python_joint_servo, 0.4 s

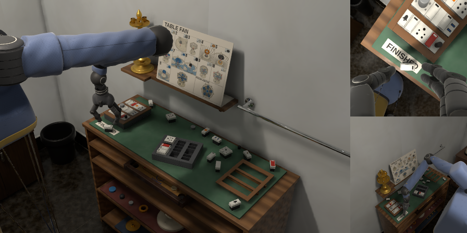R joints 83 16 -118 106 -60 -20 -126, 631 37 88, 11 4 -99, 54 -84 2, 63, tips 0 -44 177, 15 42 178, -15 42 178. Torso joints 915. Base. Camera -388 -1335 1238, 62 55 -56, 66 -75 -1
arm.servo_j([1.457, 0.277, -2.053, 1.842, -1.053, -0.351, -2.194])
arm.gripper.move(0.063)
arm.move_thumb(0.000, -0.044, 0.177)
arm.move_index(0.015, 0.042, 0.178)
arm.move_middle(-0.015, 0.042, 0.178)
torso.move(0.915)
base.move(0.000, 0.000, 0.000)

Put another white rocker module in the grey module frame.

arm.servo_j([1.447, 0.276, -2.056, 1.832, -1.045, -0.357, -2.200])
arm.gripper.move(0.057)
arm.move_thumb(0.000, -0.039, 0.177)
arm.move_index(0.015, 0.037, 0.178)
arm.move_middle(-0.015, 0.037, 0.178)
